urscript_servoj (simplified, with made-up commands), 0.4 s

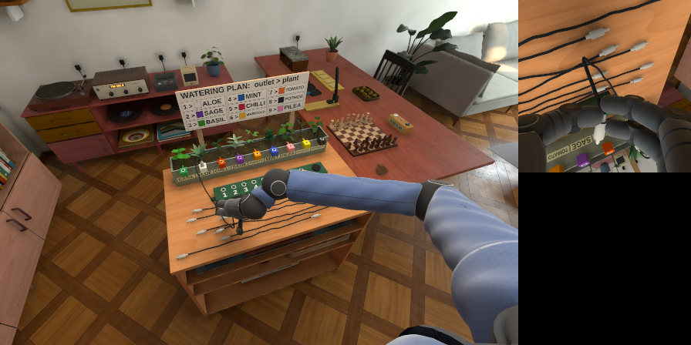R joints 49 36 -78 119 -51 -57 57, 669 21 146, 53 30 -79, 5 92 38, 0, tips 0 -13 158, 15 4 159, -15 11 160. Torso joints 904. Base. Camera 136 -17 920, 68 -10 -73, -14 -99 0
servoj([0.8630, 0.6302, -1.3586, 2.0803, -0.8821, -1.0003, 0.9978])
rq_move(255)
set_thumb([0.000, -0.013, 0.158])
set_index([0.015, 0.004, 0.159])
set_middle([-0.015, 0.011, 0.160])
set_torso([0.904])
set_base([0.000, 0.000, 0.0000])

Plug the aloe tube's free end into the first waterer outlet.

servoj([0.7033, 0.6015, -1.1613, 2.0773, -0.9420, -1.0441, 1.7548])
set_thumb([0.000, 0.002, 0.149])
set_index([0.015, -0.007, 0.152])
set_middle([-0.015, -0.001, 0.153])
set_base([0.000, 0.000, 0.0001])
